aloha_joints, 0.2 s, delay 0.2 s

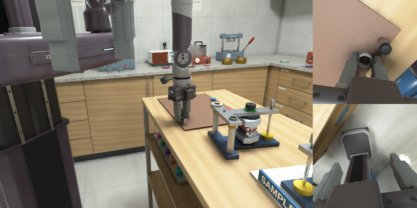R joints -8 9 2 138 0 31 8, 315 -151 1165, 0 0 -100, 0 -100 0, 94. L joints 39 21 83 76 -14 1 -54, 251 342 882, 0 1 -100, -50 -87 -1, 30. Torso joints 874. Base. Camera 489 -351 1187, -42 85 -33, 90 44 -3
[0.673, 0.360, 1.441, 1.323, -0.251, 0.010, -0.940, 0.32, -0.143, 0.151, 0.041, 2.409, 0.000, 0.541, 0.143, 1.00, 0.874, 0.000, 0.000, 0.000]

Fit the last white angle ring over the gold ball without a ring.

[0.562, 0.282, 1.168, 1.664, -0.257, 0.019, -0.781, 0.00, -0.143, 0.143, 0.058, 2.399, 0.000, 0.543, 0.143, 1.00, 0.874, 0.000, 0.000, 0.000]
